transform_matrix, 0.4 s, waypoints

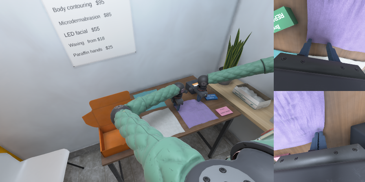R 690 -367 13, 0 0 -100, 99 -15 0, 2. L 706 -150 18, 0 0 -100, -99 15 0, 47. Base. Camera 100 354 856, 74 -22 -64, -38 -92 -12
right matrix: 0.151 0.989 -0.001 0.690 0.989 -0.151 0.001 -0.367 0.001 -0.002 -1.000 0.013; gripper: 0.002
left matrix: -0.151 -0.989 -0.001 0.706 -0.989 0.151 0.000 -0.150 0.001 0.001 -1.000 0.018; gripper: 0.047
base: 0.000 0.000 0.000

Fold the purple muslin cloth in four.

right matrix: 0.152 0.988 0.002 0.690 0.988 -0.152 0.000 -0.367 0.000 0.002 -1.000 0.011
left matrix: -0.150 -0.989 -0.001 0.706 -0.989 0.150 -0.002 -0.150 0.002 0.000 -1.000 0.014
